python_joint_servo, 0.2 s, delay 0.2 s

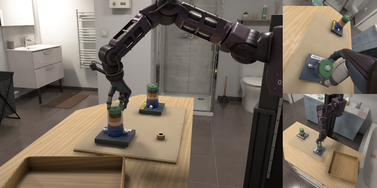R joints -33 124 -20 78 -45 66 -20, 334 -551 965, 34 -2 -94, -94 6 -34, 57, tips 12 5 104, 20 75 105, 5 75 105, -9 34 49, -18 33 44. Torso joints 679. Base. Camera 1010 12 1282, -80 -53 -29, -55 83 0
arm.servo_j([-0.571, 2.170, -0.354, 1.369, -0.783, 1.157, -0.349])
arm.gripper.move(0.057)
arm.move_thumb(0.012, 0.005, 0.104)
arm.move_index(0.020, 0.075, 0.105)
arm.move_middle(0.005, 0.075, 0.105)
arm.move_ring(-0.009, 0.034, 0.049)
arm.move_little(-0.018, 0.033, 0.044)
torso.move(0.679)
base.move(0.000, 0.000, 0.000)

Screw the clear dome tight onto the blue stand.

arm.servo_j([-0.632, 2.155, -0.366, 1.238, -0.452, 1.205, 0.270])
arm.gripper.move(0.043)
arm.move_thumb(0.015, 0.030, 0.101)
arm.move_index(0.019, 0.061, 0.105)
arm.move_middle(0.005, 0.062, 0.103)
arm.move_ring(-0.009, 0.034, 0.048)
arm.move_little(-0.017, 0.034, 0.044)
